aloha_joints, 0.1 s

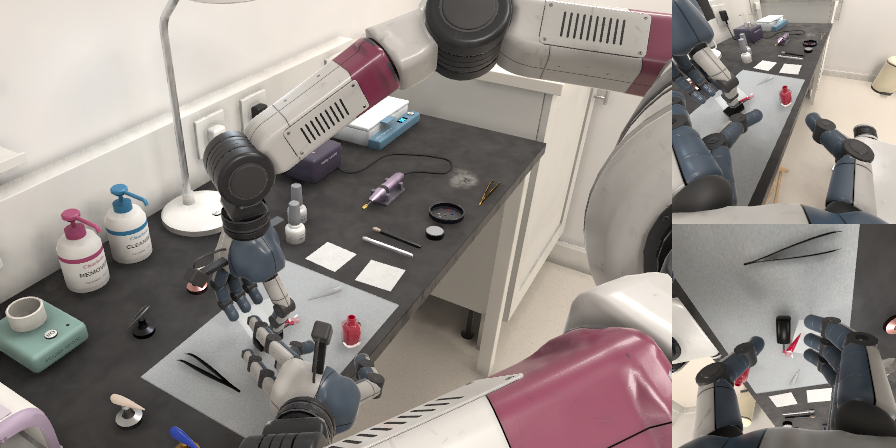R joints 108 -13 49 58 -57 -64 67, 590 69 66, -1 -6 -100, 99 -16 0, 46, tips 0 -33 145, 23 31 147, 0 31 147, -23 31 147. L joints 99 61 40 124 -106 22 69, 441 109 94, 36 -88 -31, -93 -33 -13, 50, tips 0 35 145, 23 -102 129, 0 -33 146, -23 -102 129. Torso joints 181. Camera 141 570 638, 46 -71 -54, -84 -54 0
[1.729, 1.070, 0.699, 2.161, -1.855, 0.379, 1.204, 0.40, 0.000, 0.035, 0.145, 0.023, -0.102, 0.129, 0.000, -0.033, 0.146, -0.023, -0.102, 0.129, 1.884, -0.218, 0.851, 1.005, -0.989, -1.118, 1.173, 0.36, 0.000, -0.033, 0.145, 0.023, 0.031, 0.147, 0.000, 0.031, 0.147, -0.023, 0.031, 0.147, 0.181]

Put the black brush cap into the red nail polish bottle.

[1.729, 1.070, 0.699, 2.161, -1.855, 0.379, 1.205, 0.40, 0.000, 0.035, 0.145, 0.023, -0.103, 0.129, 0.000, -0.033, 0.147, -0.023, -0.103, 0.129, 1.868, -0.224, 0.843, 0.994, -0.991, -1.109, 1.170, 0.34, 0.000, -0.030, 0.145, 0.023, 0.028, 0.147, 0.000, 0.028, 0.147, -0.023, 0.028, 0.147, 0.181]
